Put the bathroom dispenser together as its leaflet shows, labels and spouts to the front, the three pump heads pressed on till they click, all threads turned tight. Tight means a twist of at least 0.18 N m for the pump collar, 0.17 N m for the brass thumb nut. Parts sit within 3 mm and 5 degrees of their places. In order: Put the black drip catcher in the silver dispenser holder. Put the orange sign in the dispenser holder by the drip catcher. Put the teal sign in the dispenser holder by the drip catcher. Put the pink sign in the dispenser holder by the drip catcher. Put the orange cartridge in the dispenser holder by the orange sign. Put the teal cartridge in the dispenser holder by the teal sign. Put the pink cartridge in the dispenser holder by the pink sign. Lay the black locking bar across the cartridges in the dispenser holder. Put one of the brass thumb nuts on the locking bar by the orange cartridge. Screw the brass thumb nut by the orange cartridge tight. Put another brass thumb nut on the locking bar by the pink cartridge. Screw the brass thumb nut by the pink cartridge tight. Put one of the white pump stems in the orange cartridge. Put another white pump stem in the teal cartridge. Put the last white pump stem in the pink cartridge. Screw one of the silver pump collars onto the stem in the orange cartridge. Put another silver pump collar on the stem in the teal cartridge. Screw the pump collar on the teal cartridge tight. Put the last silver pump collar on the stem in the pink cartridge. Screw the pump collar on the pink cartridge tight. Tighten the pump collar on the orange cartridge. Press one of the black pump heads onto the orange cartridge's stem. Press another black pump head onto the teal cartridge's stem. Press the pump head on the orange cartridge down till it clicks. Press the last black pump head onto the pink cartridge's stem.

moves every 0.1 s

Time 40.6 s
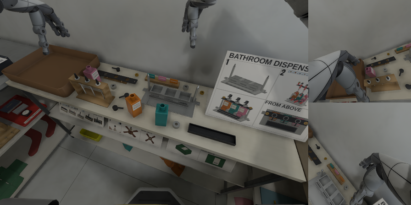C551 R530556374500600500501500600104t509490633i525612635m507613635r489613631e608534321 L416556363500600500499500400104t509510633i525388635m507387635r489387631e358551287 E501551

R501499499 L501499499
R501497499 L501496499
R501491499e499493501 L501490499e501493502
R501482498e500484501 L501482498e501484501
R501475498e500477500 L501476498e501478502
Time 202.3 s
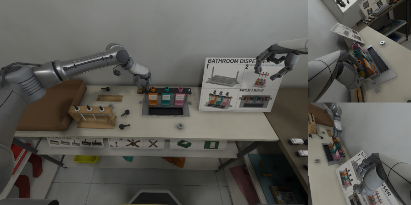C551 R605580353500600500444500583036t514524634i526577636m507577635r489543571e649515250 L484631383500600500400500492010t516464633i526427636m505450628r489453560e398570322 E501551

L502496495t499507501i500496500m501478506r500502505
L502494495i499500500m501473508r500501506
L503493495i500504500m502473508r500501506
Li500504500m503477506r500501505
Lm501500500r500502504
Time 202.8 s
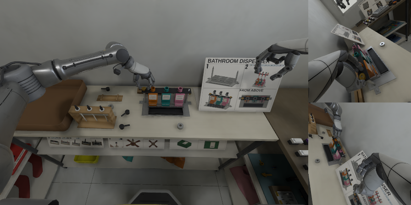C551 R605580353500600500444500583036t514524634i526577636m507577635r489543571e649515251 L485629383500600500400500493033t515471634i526426636m507418636r489456568e397569323 E501551

L498499500m500509499
Li500501499m499510499
Lr500500501
hold
L499494497501499500500m500501500
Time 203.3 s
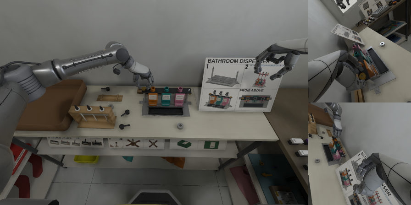C551 R605580353500600500444500583036t514524634i526577636m507577635r489543571e649515250 L485629383500600500400500493028t515471634i526428635m507427636r489457571e397569322 E501551

L499483495500496500500
L499470492500490500500
L499457486500481500500
L498449481500475500500
L498447477500471500500
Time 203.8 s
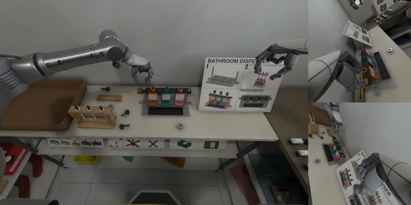C551 R605580353500600500444500583036t514524634i526577636m507577635r489543571e649515250 L484611377500600500405500467027t515471634i526428635m507428636r489457571e389560319 E501551

L499448476500469499500
L499449476500469499500
L499452478500470500500
L499458480499473500500
L499468483499478500500e505480504
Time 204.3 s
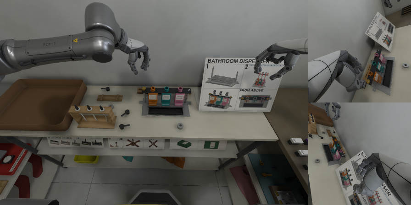C551 R605580353500600500444500583036t514524634i526577636m507577635r489543571e649515251 L484585366501600501437501422027t515471634i526428635m507428635r489457571e384548317 E501551

Re499498503 L499481488499484501500e506485504
L499491492499490501500
hold
hold
hold
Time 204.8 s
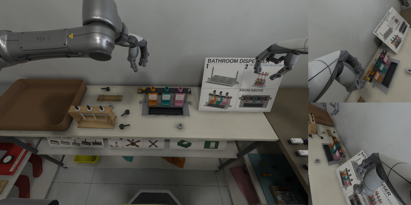C551 R605580353500600500444500583036t514524634i526577636m507577635r489543571e649515251 L484580363500600500451500413027t515471634i526428635m507428635r489457571e385544318 E501551

hold
B500498500
B502488500
B505474500
B508461499
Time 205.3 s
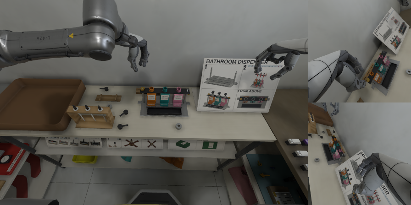C551 R606579353501600500444501583036t514524634i526577636m507577635r489543571e651515252 L485580363501600500450500413027t515471634i526428635m507428635r489457571e388544319 E501551

B509452499
B509449499
B509452499
B508461499
B505474500
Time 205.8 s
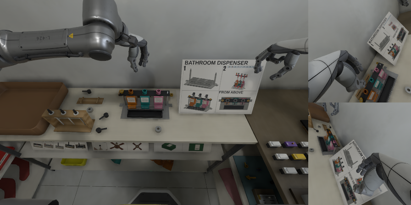C551 R604581353499600500444500583036t514524634i526577636m507577635r489543571e646515251 L484580363499600500450500413027t515471634i526428635m507428635r489457571e383544318 E501551

hold
hold
hold
hold
hold
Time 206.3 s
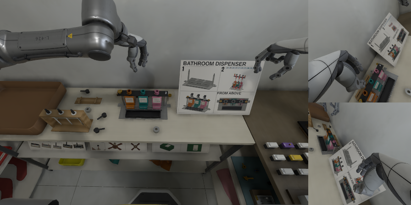C551 R605580353500600500444500583036t514524634i526577636m507577635r489543571e650515251 L484580363500600500450500413027t515471634i526428635m507428635r489457571e386544319 E501551

hold
hold
hold
hold
hold
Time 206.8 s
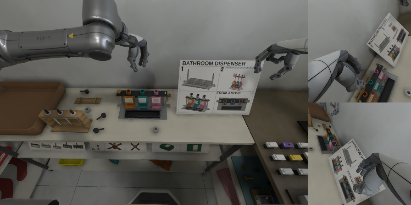C551 R605580353500600500444500583036t514524634i526577636m507577635r489543571e649515251 L484580363500600500450500413027t515471634i526428635m507428635r489457571e385544318 E501551

L508504492499499501500t500502500i500498500m500498500
L519509484497498502500t499505500i500495500m500495500
L527509473495499503500
L531508463494500504500
L534509459493501504500
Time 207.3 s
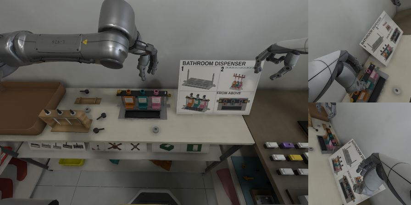C551 R605581353500600500444500583036t514524634i526577636m507577635r489543571e648515251 L495584352496600493452492413036t514476634i526423635m507423636r489457571e396545325 E501551

L535511465493501503500
L530520491495499502500
L523529518498497501500
L513532536501495499500
L505529544503495498500e510518502
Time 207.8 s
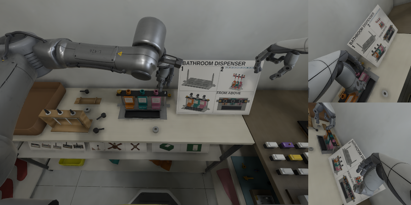C551 R605581353500600500444500583036t514524634i526577636m507577635r489543571e648515251 L509596352493599486455484412037t514476634i526423635m507423636r489457571e411552332 E501551

L500527547504495498500
L499527547505494497500
L499528547506494497500
L500530546506495498500
L501533543505495498500
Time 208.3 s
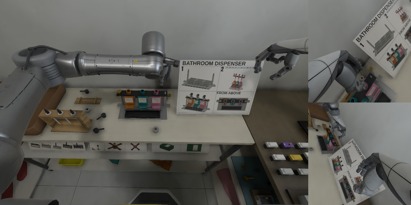C551 R605580353500600500444500583036t514524634i526577636m507577635r489543571e648515251 L511611377497600492464491407037t514476634i526423635m507423636r489457571e416561332 E501551

L503537540505495498500e518523500
L506541535505496498500e521525499
L509544529505496498500e525528498
L512547522504496499500e529531496
L514548515504497499500e529531494
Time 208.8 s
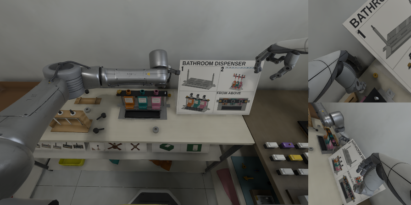C551 R605580353500600500444500583036t514524634i526577636m507577635r489543571e648515251 L516634394499600497471497404037t514476634i526423635m507423636r489457571e429574331 E501551

L515544508
L513537502503499499500
L509528499
L505518499
L501509499
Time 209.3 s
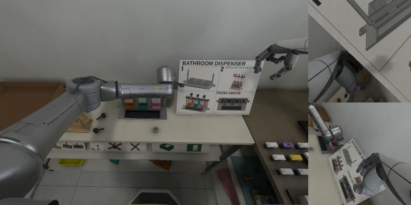C551 R605580353500600500444500583036t514524634i526577636m507577635r489543571e648515251 L523652396500600499472499404037t514476634i526423635m507423636r489457571e439586328 E501551

hold
hold
hold
L499504499
L499510498
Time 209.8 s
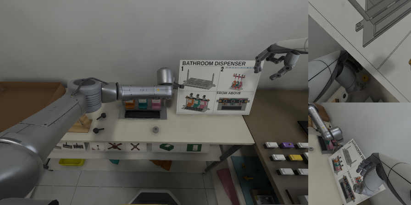C551 R605580353500600500444500583036t514524634i526577636m507577635r489543571e648515251 L523653397500600500472500404037t514476634i526423635m507423636r489457571e439587328 E501551

L499511498
L499509498
L498507499
L499505499
L499503499
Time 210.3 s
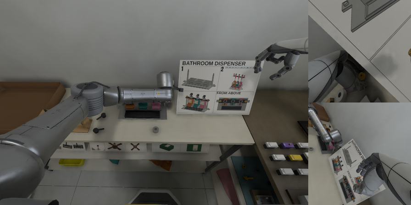C551 R605580353500600500444500583036t514524634i526577636m507577635r489543571e648515251 L523659396500600500473500404037t514476634i526423635m507423636r489457571e440590326 E501551

hold
hold
Lt500498500m500502500
Lt501495500i500504500m500505500
Lm500505500
Lt501495500i500504500m500505500
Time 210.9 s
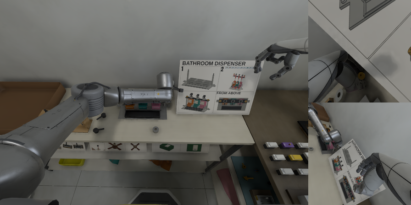C551 R605580353500600500444500583036t514524634i526577636m507577635r489543571e648515251 L523659396500600500472500404032t515473634i526425635m507426635r489457571e441590326 E501551

Lt501496500i500504500m500505500
Lt501496500i500504500m500505500
Lt501496500i500504500m500505500
Lt501496500i500504500m500505500
L499499499t501496500i500504500m500506500
